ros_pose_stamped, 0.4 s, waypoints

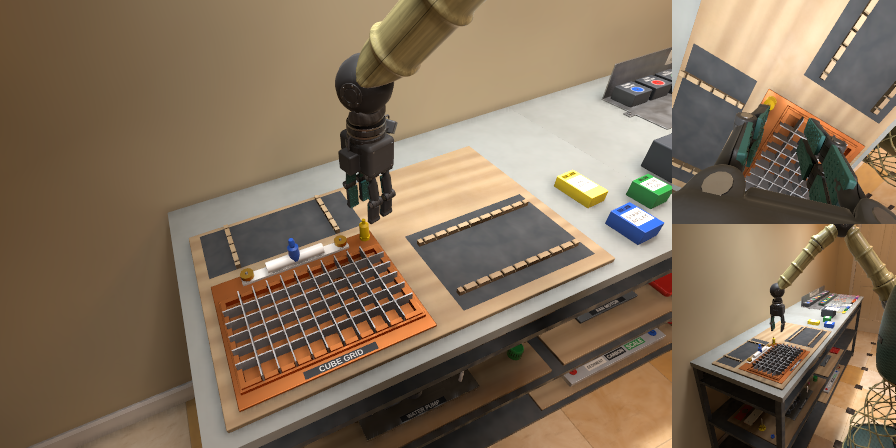R 743 -201 1002, 1 0 -100, -99 13 -1, 48. Base. Camera 340 217 1490, 57 -47 -68, -69 -71 -9
pose: {position: {x: 0.7431, y: -0.2006, z: 1.0025}, orientation: {x: -0.658, y: 0.753, z: -0.003, w: 0.003}}
gripper: {position: 0.0482}
base: {forward: 0.0000, left: 0.0000, turn_left: 0.000}

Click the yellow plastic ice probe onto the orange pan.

pose: {position: {x: 0.7095, y: -0.1877, z: 1.0611}, orientation: {x: -0.659, y: 0.752, z: 0.000, w: -0.002}}
gripper: {position: 0.0801}
base: {forward: 0.0002, left: 0.0000, turn_left: 0.000}
